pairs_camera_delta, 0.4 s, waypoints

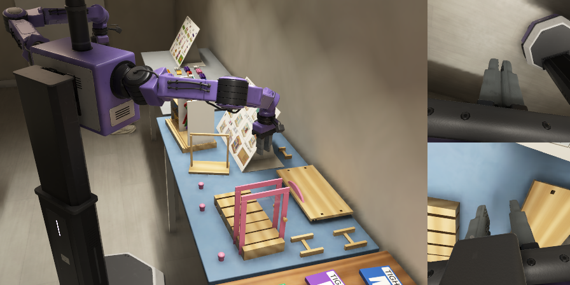R 194 28 1616, -1 87 49, 76 -31 57, 30. L -513 -383 1942, 0 87 49, 42 44 -79, 4. Base. Camera 962, 1 -87 -49

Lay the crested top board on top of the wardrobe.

R: position x=+117 y=+119 z=-57 rotation rx=-0.1 ry=+22.4 rz=+11.9 | L: position x=+0 y=+0 z=+0 rotation rx=+0.1 ry=+0.0 rz=+0.1 grip=+3
